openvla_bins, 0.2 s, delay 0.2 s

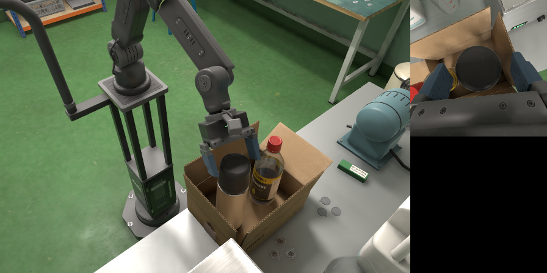R 63 56 697, 27 94 19, -90 32 -30, 94. Camera 1621, 0 -68 -74

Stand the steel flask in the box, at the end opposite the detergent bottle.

123 104 120 128 128 128 254
